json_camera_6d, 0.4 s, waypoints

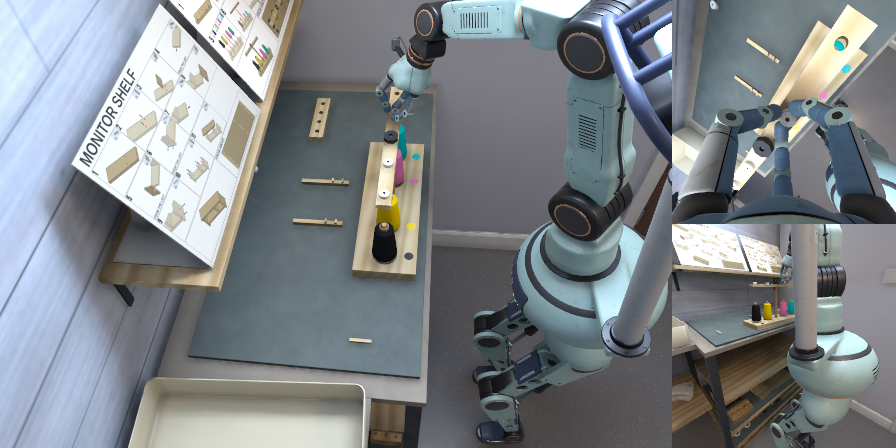R 133 -265 1341, -28 54 79, 95 27 15, 14, tips 0 -11 144, 15 6 145, -17 6 145. Base. Camera 2053, -8 -61 -79
{"arm": {"position": [0.133, -0.265, 1.341], "rotation": [0.134, -0.795, 0.591, 0.951, 0.271, 0.150], "gripper": 0.014, "thumb": [0.000, -0.011, 0.144], "index": [0.015, 0.006, 0.145], "middle": [-0.017, 0.006, 0.145]}, "base": [0.000, 0.000, 0.000]}

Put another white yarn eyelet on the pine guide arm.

{"arm": {"position": [0.132, -0.260, 1.349], "rotation": [0.134, -0.796, 0.591, 0.950, 0.272, 0.152], "gripper": 0.000, "thumb": [0.000, -0.010, 0.143], "index": [0.005, 0.004, 0.141], "middle": [-0.007, 0.004, 0.141]}, "base": [0.000, 0.000, 0.000]}
